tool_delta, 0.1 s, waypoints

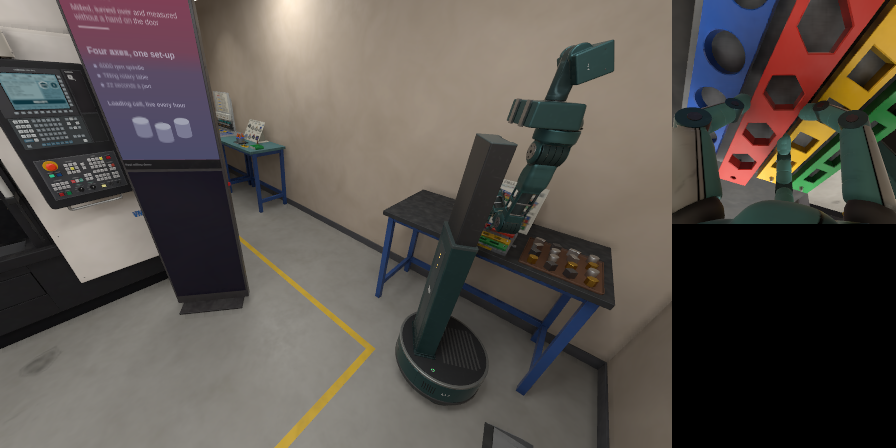R 945 719 1289, 1 100 1, -70 1 -72, 54, tips 0 -50 152, 24 14 149, -24 14 150. Base. Camera 775, 2 50 87, 100 -4 0

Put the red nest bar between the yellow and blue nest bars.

R500501508499500501484t500535491i494482495m502482497
